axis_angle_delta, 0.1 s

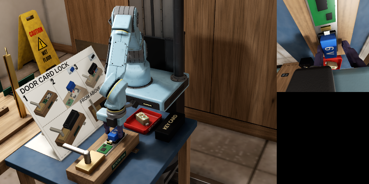R 603 260 850, 0 1 -100, 1 -100 -1, 46. Camera 1418 889 1626, -72 -47 -51, -51 86 -6

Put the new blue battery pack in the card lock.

position: 0.0 0.0 0.0; rotation: 0.09 0.76 -0.65 0.1; gripper: 4.6
